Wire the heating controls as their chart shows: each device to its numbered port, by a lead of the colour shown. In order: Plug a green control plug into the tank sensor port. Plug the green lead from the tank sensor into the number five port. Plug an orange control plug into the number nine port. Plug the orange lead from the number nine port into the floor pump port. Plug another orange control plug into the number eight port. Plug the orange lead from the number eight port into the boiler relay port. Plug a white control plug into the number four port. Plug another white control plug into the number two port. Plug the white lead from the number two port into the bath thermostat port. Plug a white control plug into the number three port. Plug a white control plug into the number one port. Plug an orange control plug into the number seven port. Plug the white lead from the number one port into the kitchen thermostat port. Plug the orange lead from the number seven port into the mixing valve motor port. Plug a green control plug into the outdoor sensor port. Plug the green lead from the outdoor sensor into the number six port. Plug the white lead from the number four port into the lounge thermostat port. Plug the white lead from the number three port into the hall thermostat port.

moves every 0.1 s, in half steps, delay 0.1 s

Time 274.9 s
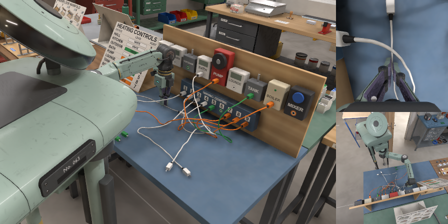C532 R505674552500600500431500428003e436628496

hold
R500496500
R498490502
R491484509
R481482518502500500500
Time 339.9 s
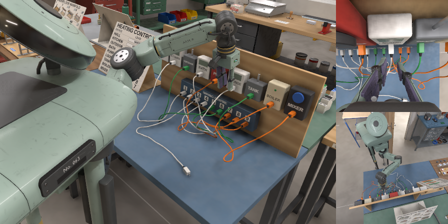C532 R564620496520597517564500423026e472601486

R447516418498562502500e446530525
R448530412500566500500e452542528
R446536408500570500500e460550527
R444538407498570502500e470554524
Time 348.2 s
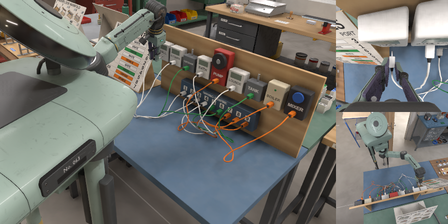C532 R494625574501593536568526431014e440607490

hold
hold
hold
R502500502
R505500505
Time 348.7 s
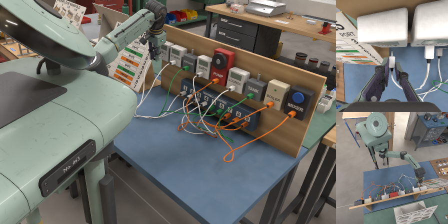C532 R494625574501593536568526431014e440608490

R507500507500498500500
R509500507
R511498510502498500500
R510498512
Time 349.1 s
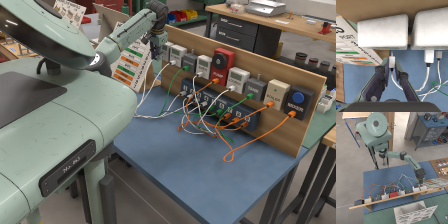C532 R496625575501594535568525431014e443607491

R510500512
R514500512
R516500514
R516500514
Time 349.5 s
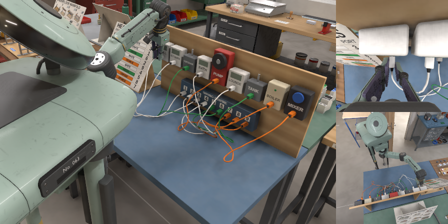C532 R497625577500594535569526432014e447607491

R516500514
hold
R509500507
R505502505
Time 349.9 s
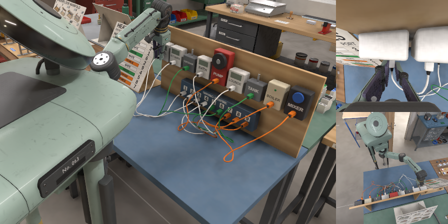C532 R498625578499594535568526432014e451607491

R504500503
R500500498
hold
hold
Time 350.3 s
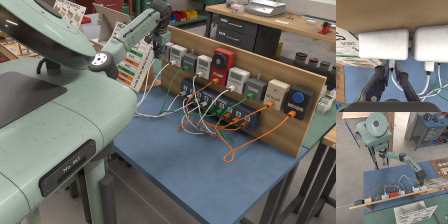C532 R498625578500593536569526432014e449607491

R502500498498502500518
hold
R502500500500500500500
hold
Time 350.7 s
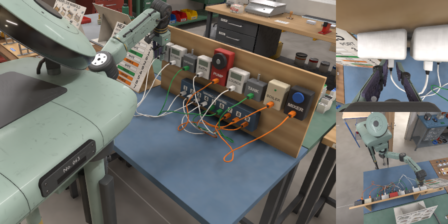C532 R499625578500593535568526431025e449608491

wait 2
R498500500
hold
R496496497
R492484487
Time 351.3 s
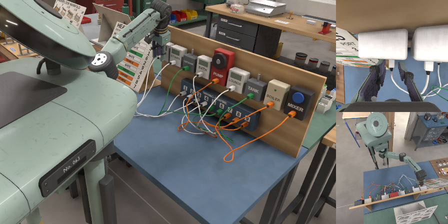C532 R498625578500593536568526432032e449608491

R484470471e467480487
R472458456
R461450444
R453448431
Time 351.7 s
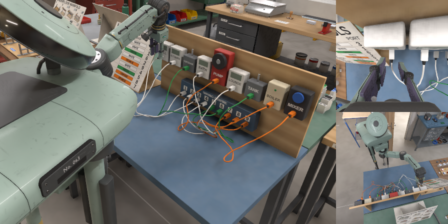C532 R495620572500593536568526432032e443604489

R448452424e424476469
R443454419e420476463
R444458422e430480464
R453466433
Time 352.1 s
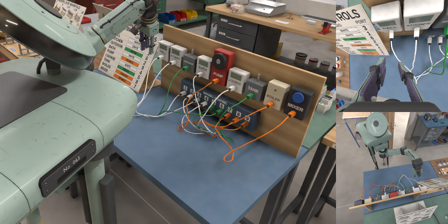C532 R484609557500593537568527432032e426599483

R461474446
R476484466
R488492484
R497496494
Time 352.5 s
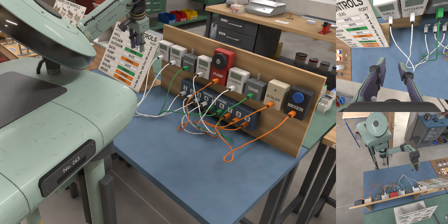C532 R476603545500593536568526432032e417597478

hold
hold
hold
R500502502
hold
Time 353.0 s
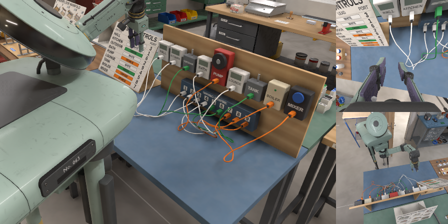C532 R476602544500593536568526432032e416597477

hold
hold
hold
hold
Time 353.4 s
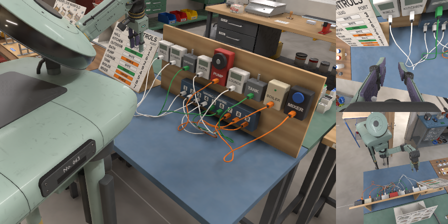C532 R476603544500593536568526432032e417597477

hold
hold
hold
hold
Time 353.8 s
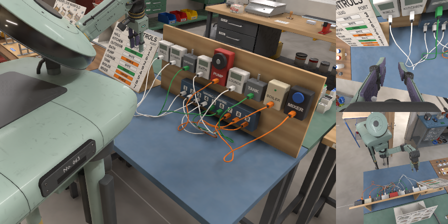C532 R476603544500593536568526432032e417597477

done
